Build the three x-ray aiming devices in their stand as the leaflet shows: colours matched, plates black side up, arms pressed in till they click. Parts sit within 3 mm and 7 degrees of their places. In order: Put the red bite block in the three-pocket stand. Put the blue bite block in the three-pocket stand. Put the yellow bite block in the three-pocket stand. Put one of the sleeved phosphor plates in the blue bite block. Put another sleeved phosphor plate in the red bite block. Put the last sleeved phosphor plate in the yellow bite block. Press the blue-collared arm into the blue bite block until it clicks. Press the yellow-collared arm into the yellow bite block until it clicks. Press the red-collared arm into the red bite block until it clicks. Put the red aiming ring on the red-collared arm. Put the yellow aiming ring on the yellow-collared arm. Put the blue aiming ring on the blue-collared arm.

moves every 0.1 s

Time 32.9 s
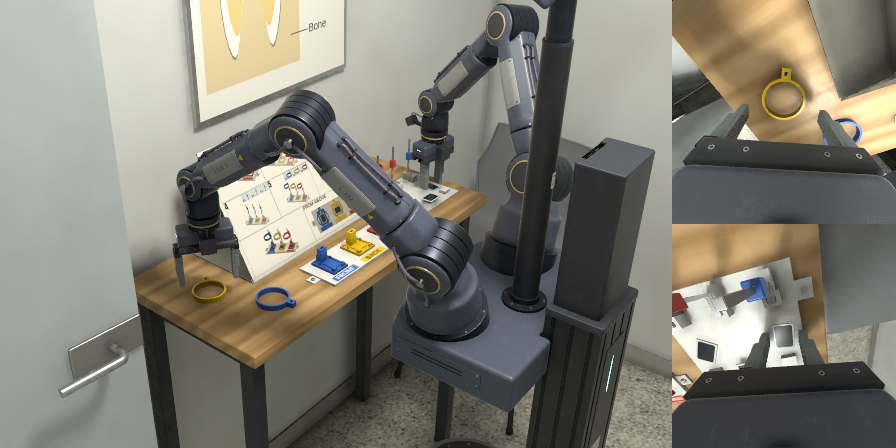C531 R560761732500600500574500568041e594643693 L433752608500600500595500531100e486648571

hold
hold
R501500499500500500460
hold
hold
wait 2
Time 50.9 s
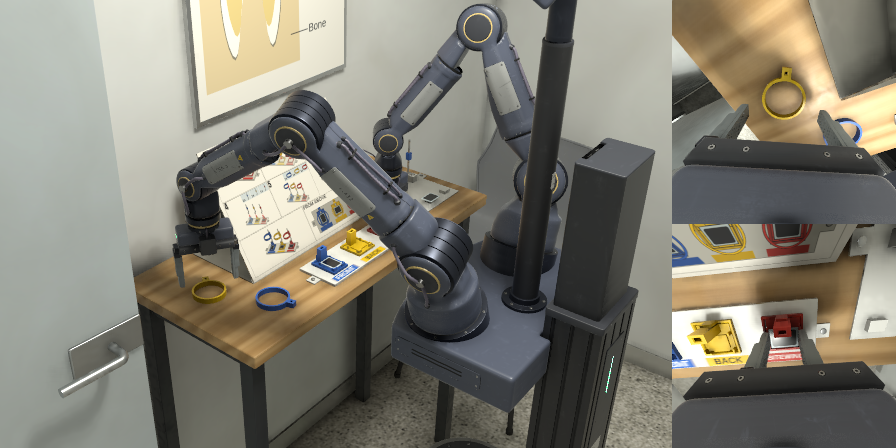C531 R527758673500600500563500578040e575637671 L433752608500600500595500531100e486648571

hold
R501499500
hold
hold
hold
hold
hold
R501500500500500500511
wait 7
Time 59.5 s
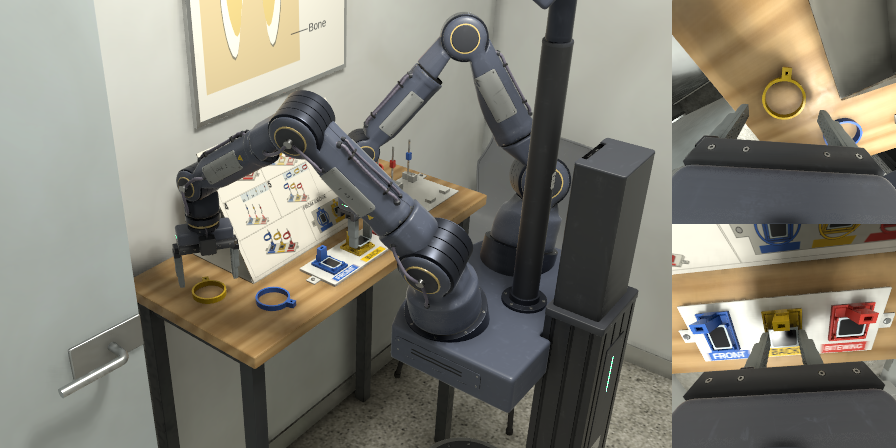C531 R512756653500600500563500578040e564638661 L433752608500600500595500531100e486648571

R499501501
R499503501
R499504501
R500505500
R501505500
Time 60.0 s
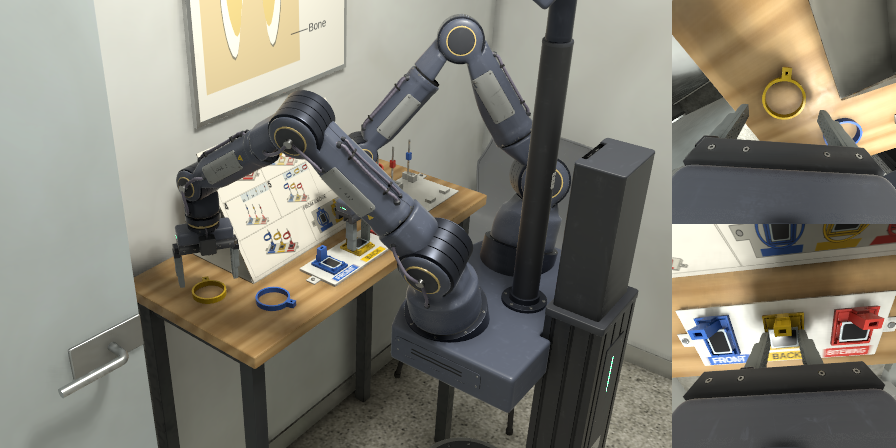C531 R511758653500600500563500578040e562639661 L433752608500600500595500531100e486648571

R501499500
R502499500
hold
hold
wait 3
R501498500
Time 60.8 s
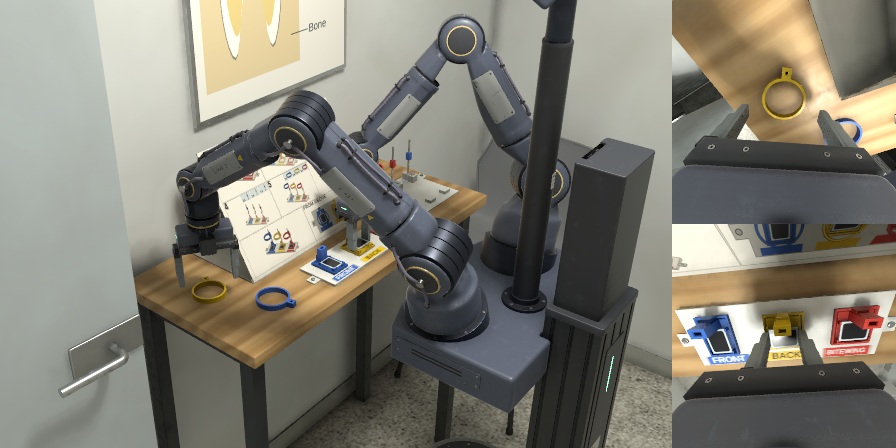C531 R512758653500600500563500578040e563639661 L433752608500600500595500531100e486648570

R501497500
R501498500500501500500
hold
R501501500
R501504500
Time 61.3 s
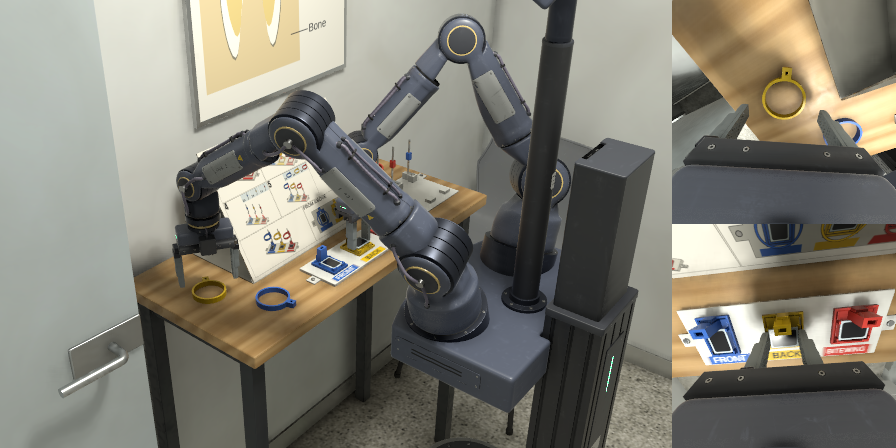C531 R511757653500600500563500577040e563639661 L433752608500600500595500531100e486648571

R502505500
R501499500
hold
R501500500
hold
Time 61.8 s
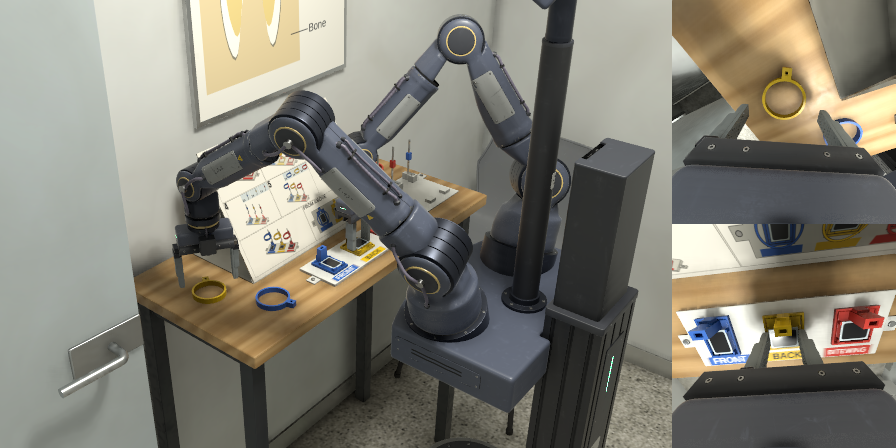C531 R511757653500600500563500577040e562639661 L433752608500600500595500531100e486649571

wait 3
R502499500
R502497500
hold
R501499501
R501502501
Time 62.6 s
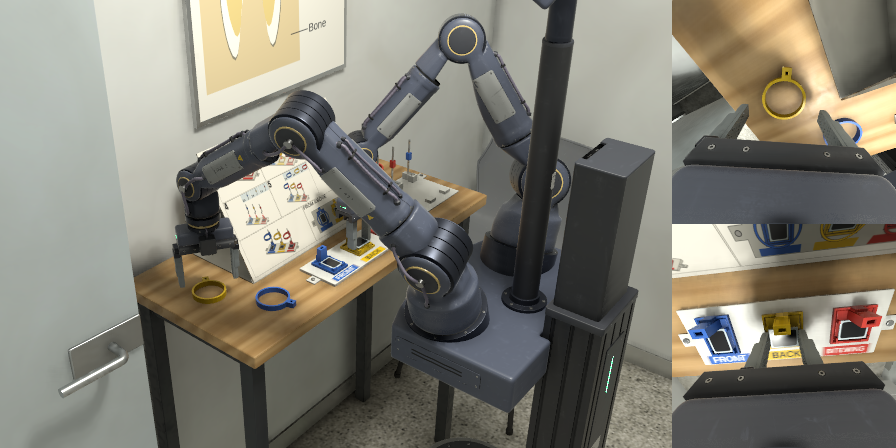C531 R512757654500600500563500577040e563639661 L433752608500600500595500531100e486648571

R501504501
R501505500
hold
R501499500
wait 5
R501500500500500500511
hold
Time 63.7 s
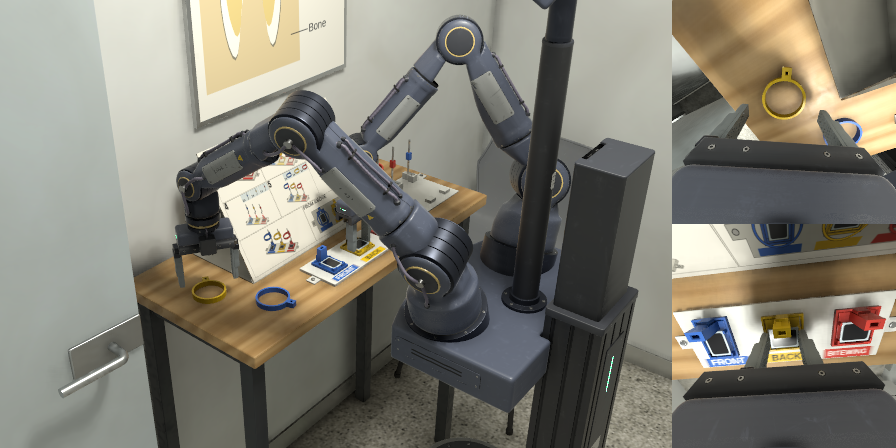C531 R512758654500600500563500577040e562640661 L433752608500600500595500531100e486648571

hold
hold
hold
hold
R501499500
R502490500
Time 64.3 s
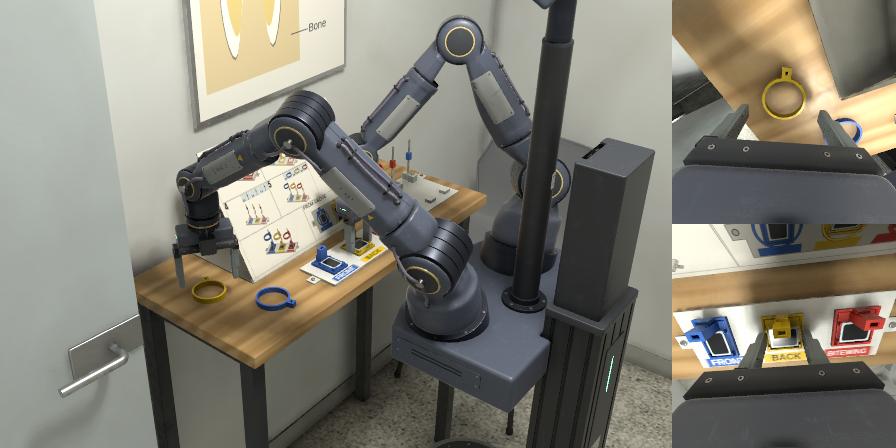C531 R512758654500600500564500577051e562640661 L433752608500600500595500531100e486648571

R502478501
R507471513
R514470529500499500497
R521479543
R526489551500500500500
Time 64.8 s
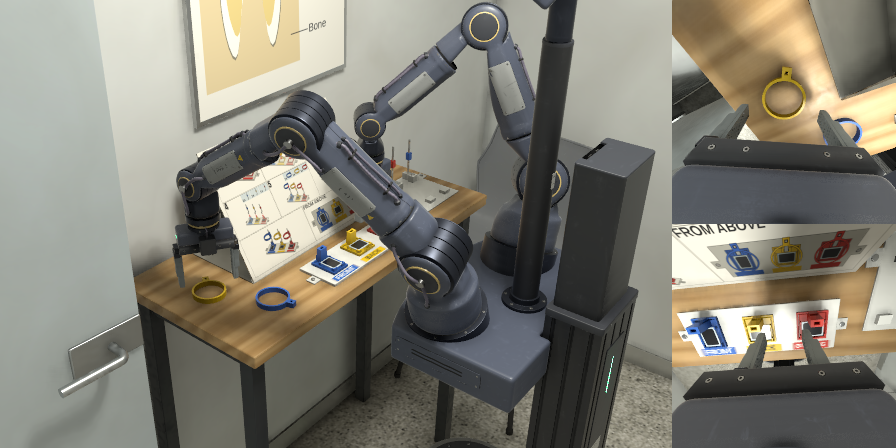C531 R518745668500600500563500578051e575634666 L433752608500600500595500531100e486648571

R527496554500500500496
R527497555
R527497555
R527497555501501500497
R526497554
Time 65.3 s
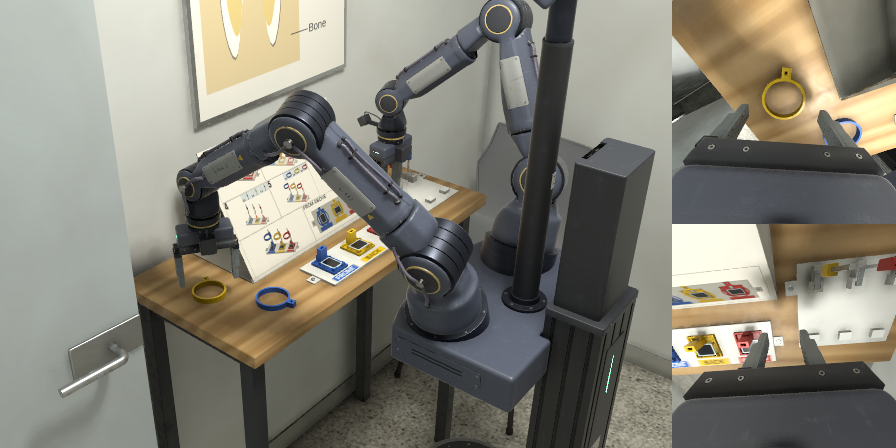C531 R532744698500600500563500577044e588634677 L433752608500600500595500531100e486649571

R527497554500500500500
R527497555
R526497554501500500497
R526497553
R524497550
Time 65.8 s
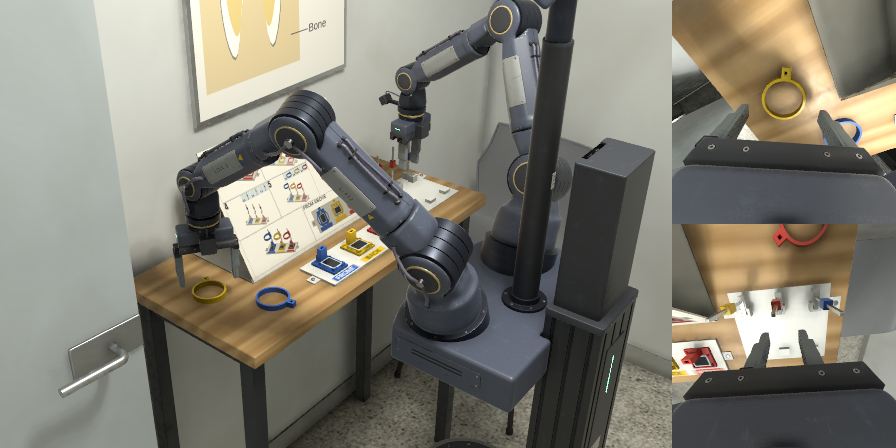C531 R545742728500600500563500578041e594637685 L433752608500600500595500531100e486648570

R520498541
R515498530
R509498516
R504499506
hold
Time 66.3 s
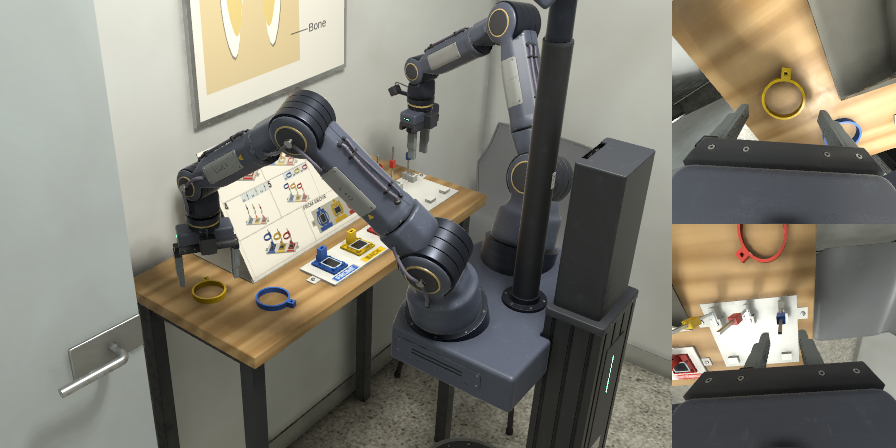C531 R551742740500600500563500578041e595640690 L433752608500600500595500531100e486648570

hold
hold
hold
hold
R500499499
hold
R500499499
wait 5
R496505504500500500491
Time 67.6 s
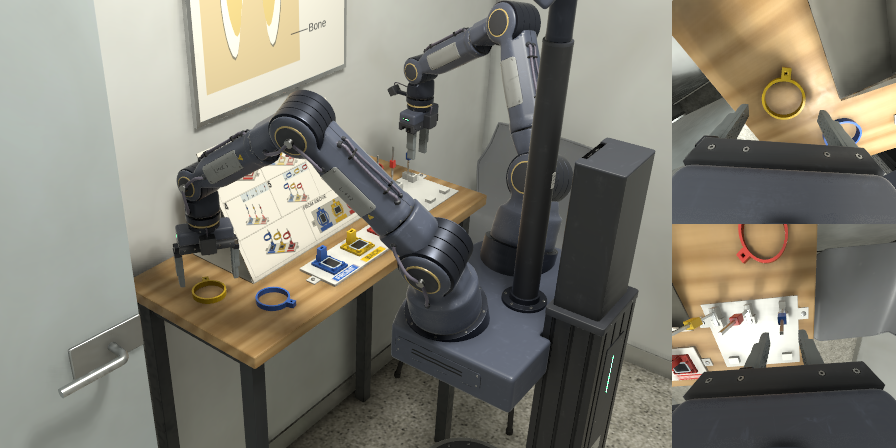C531 R550742740500600500563500578041e594640690 L433752608500600500595500531100e486648571

R491510508500500500484
R489511509
R490509508
R494505504
hold
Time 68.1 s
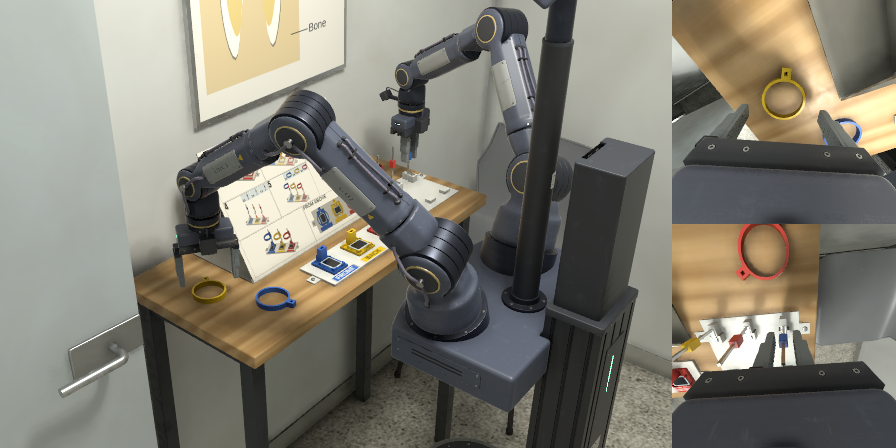C531 R545747744500600500563500578025e589645694 L433752608500600500595500531100e486648570

hold
R501499499500500500475
hold
hold
hold
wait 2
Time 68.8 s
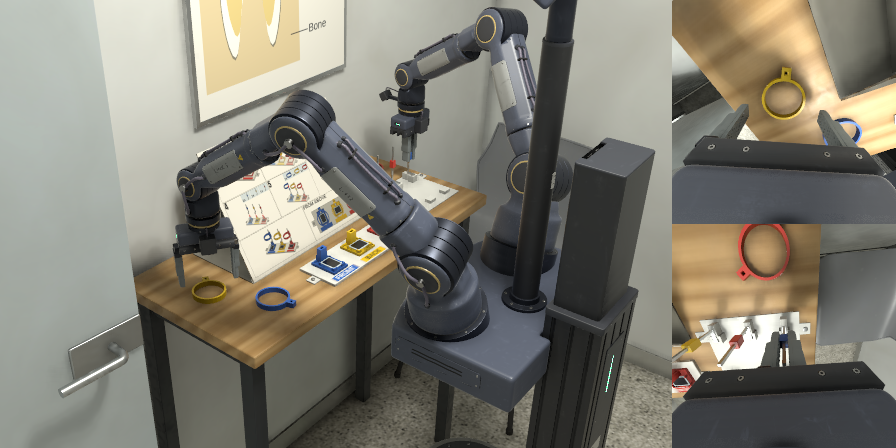C531 R545747744500600500563500578011e589645694 L433752608500600500595500531100e486648570

R501487497
R500476491
R499476471
R497485453
R495490443
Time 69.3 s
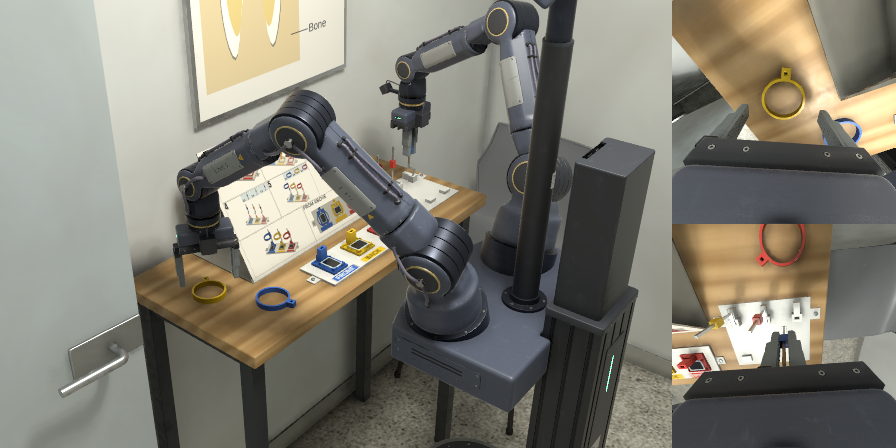C531 R545738732500600500563500578011e594638686 L433752608500600500595500531100e486648570

R492493440
R488495442
R481495443
R474495445
R469495449
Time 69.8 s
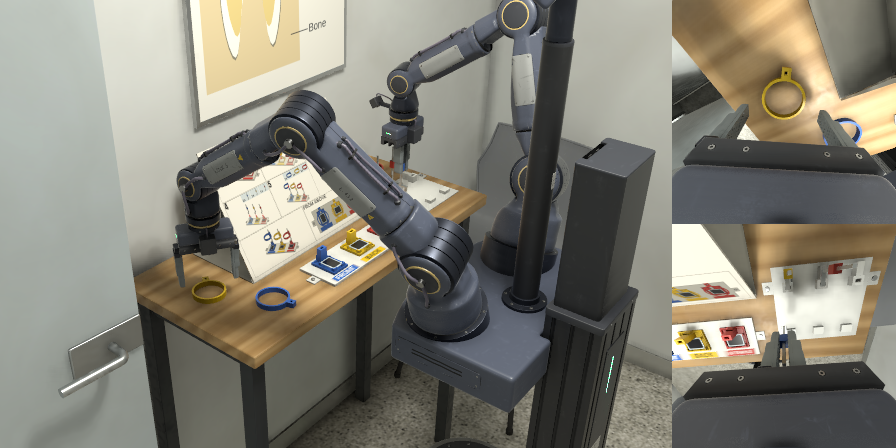C531 R536735701500600501563500577011e596632676 L433752608500600500595500531100e486649571

R464496450
R462495453
R462495454
R461495453
R462495453
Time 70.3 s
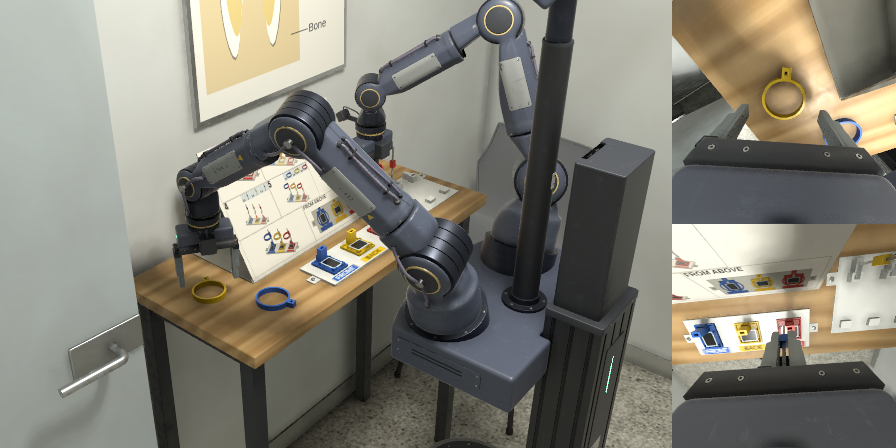C531 R516733675500600500563499577011e582633670 L433752608500600500595500531100e486648571

R461495453
R462495454
R462496454
R463497455
R467501460
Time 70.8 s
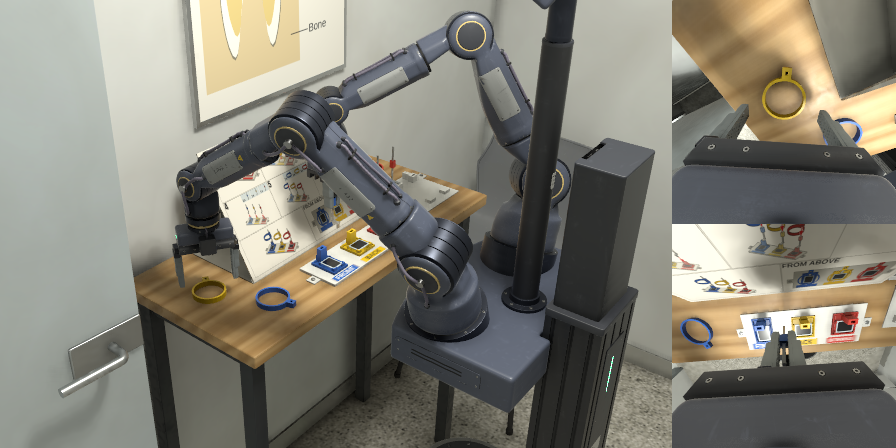C531 R494731649501600500563499577011e564638659 L433752608500600500595500531100e486648571

R478509472
R489515485
R497510496
R500503500
hold
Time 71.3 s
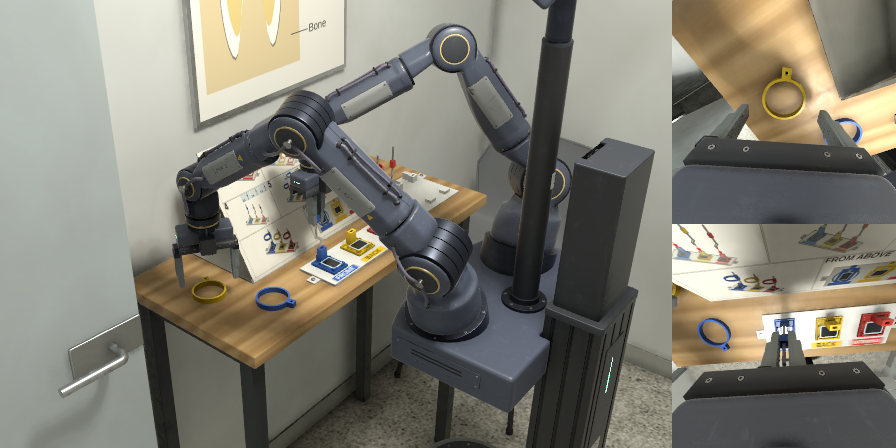C531 R488736641500600500563500577011e557642654 L433752608500600500595500531100e486648571

hold
hold
R502499500
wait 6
R502500501
hold
R502499501
hold
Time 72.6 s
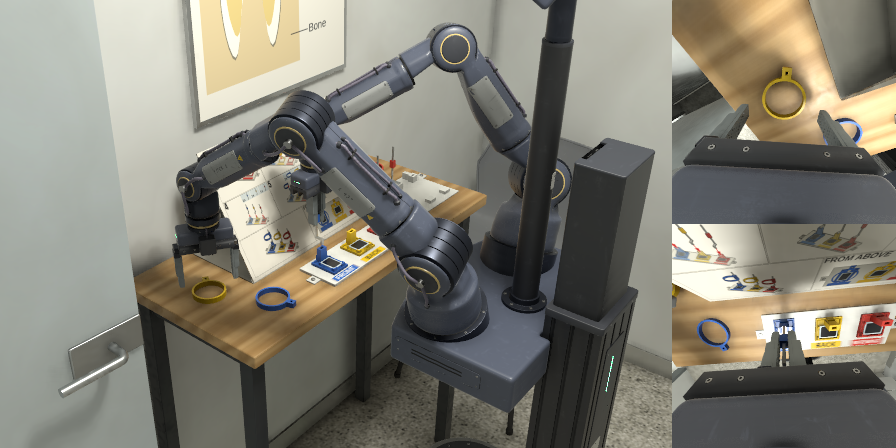C531 R488736641500600500563500578011e557642654 L433752608500600500595500531100e486648571

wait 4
R501500500
R501501500
R501503500
R501504500
R502505500
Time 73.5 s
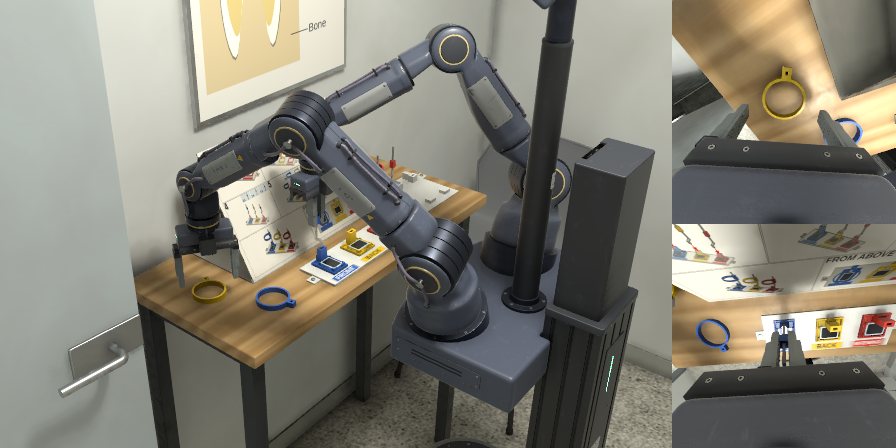C531 R488737641500600500563500578011e556642654 L433752608500600500595500531100e486648571

R502505501
R501505501
R501505500
R502504500
hold
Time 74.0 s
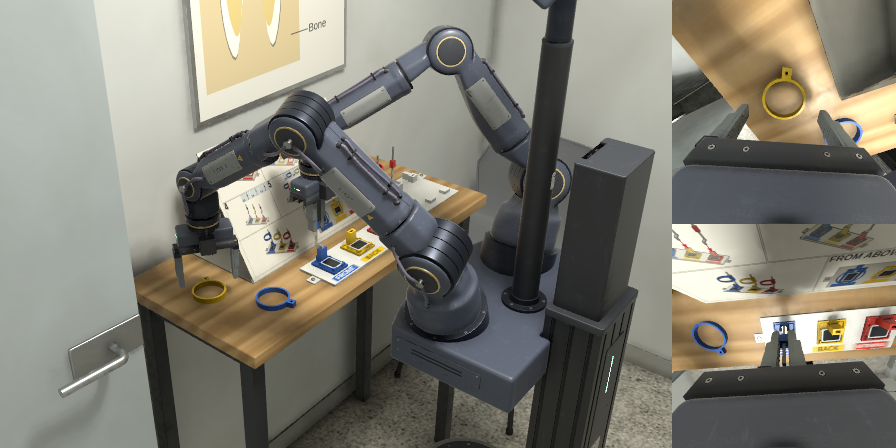C531 R488740641500600500563500578011e555643654 L433752608500600500595500531100e486648571

hold
hold
R501501500
R502504500
R502505500
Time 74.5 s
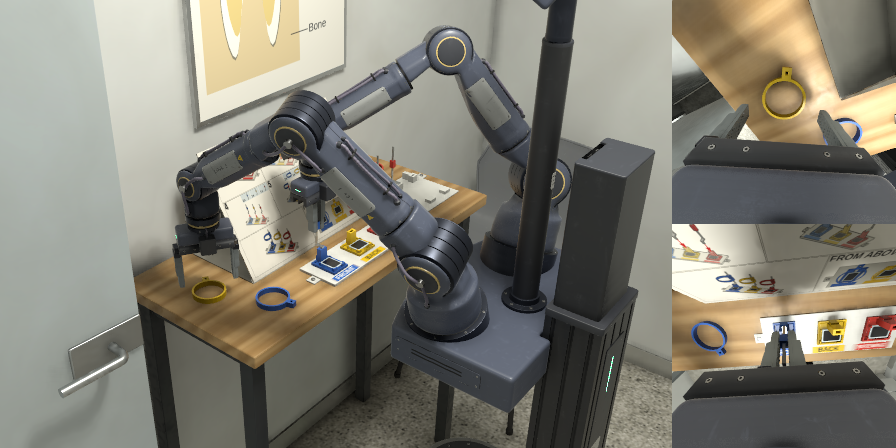C531 R488740641500600500563500578011e555643654 L433752608500600500595500531100e486648571

R502508499
R503510499
R503512499
hold
hold
R503505500
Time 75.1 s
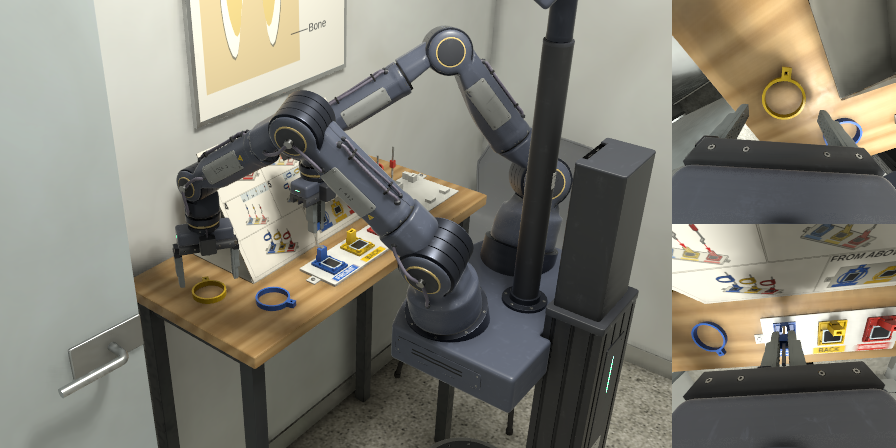C531 R488741641500600500563500578011e555643654 L433752608500600500595500531100e485649571

R502500500500500500514
R502499500
hold
hold
hold
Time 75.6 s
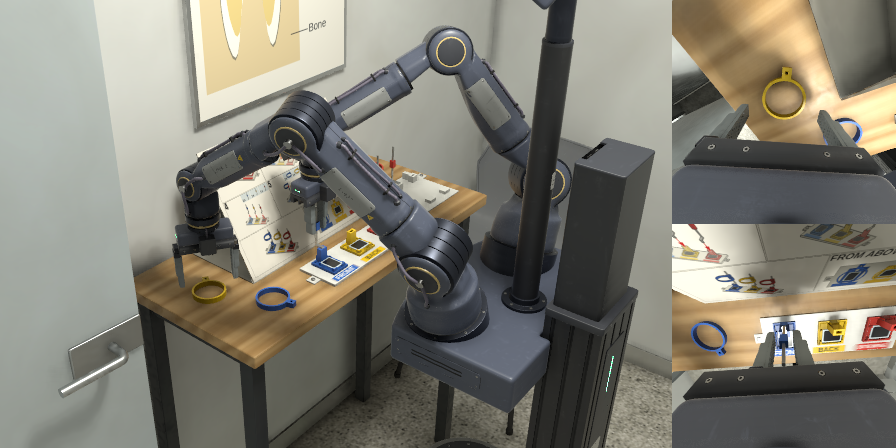C531 R488741641500600500563500578025e555643654 L433752608500600500595500531100e486648570

hold
R501497500
R501486501
R502472501
R505456504
R510449509500500500503
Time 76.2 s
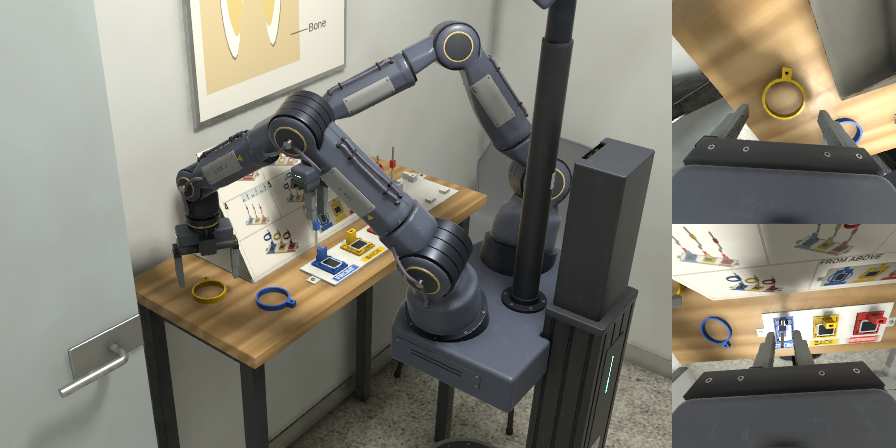C531 R488729642500600500563500578025e560640655 L433752608500600500595500531100e486648570

R522464522
R532486536500500500505
R536503546
R535514549
R532518551
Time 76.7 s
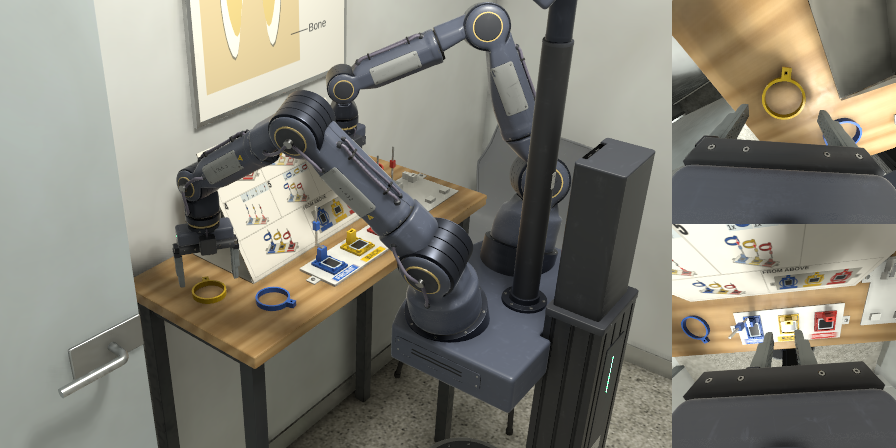C531 R503723662499600500563500577030e576633664 L433752608500600500595500531100e486649571

R529518552500500499505
R528518554
R528518554
R527518553
R527518554500499500504
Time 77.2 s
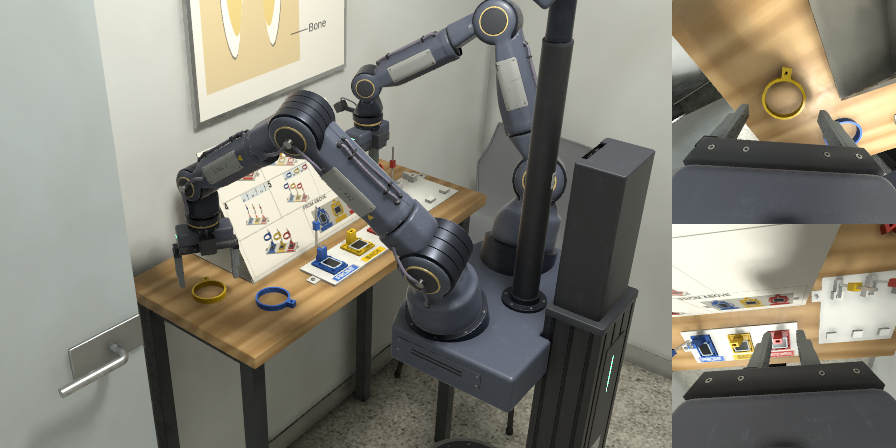C531 R518733691500600500563500578035e583635675 L433752608500600500595500531100e486648570

R526517552
R525516550
R520513538
R514509526
R507504513
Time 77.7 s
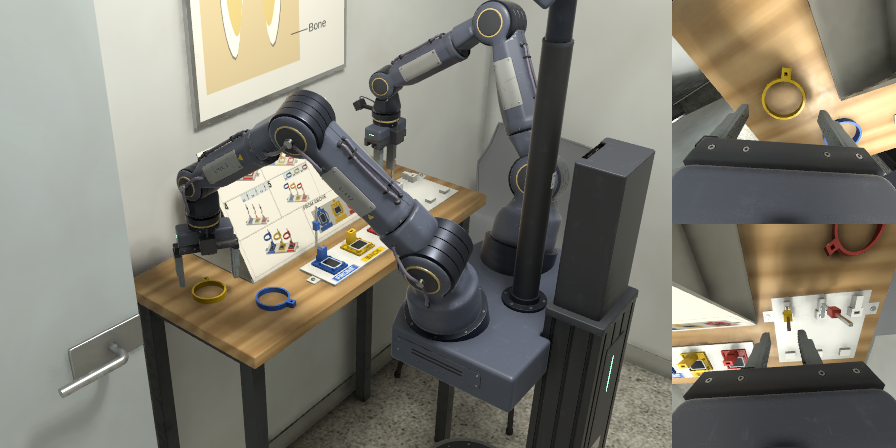C531 R529741714500600499562501578039e586638683 L433752608500600500595500531100e486648570

hold
hold
R501499499
hold
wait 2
R500499499
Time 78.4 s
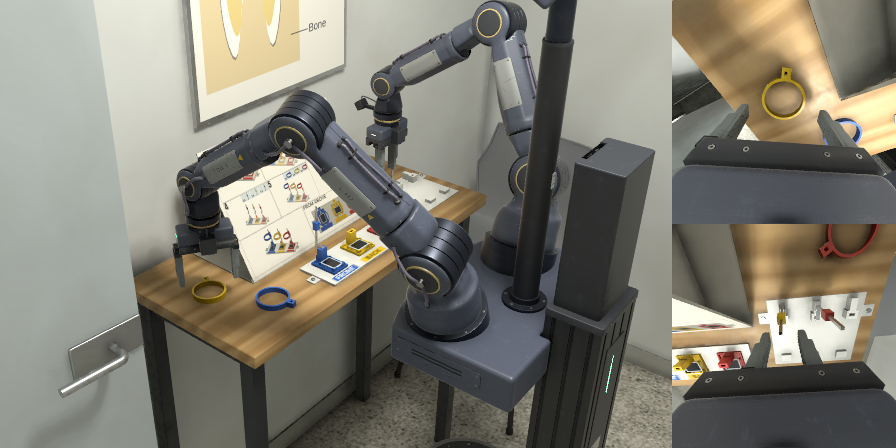C531 R529741715500600500563500578039e586638684 L433752608500600500595500531100e486648570

hold
hold
R501500499
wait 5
R496505504501501501493
R491510508501501501486
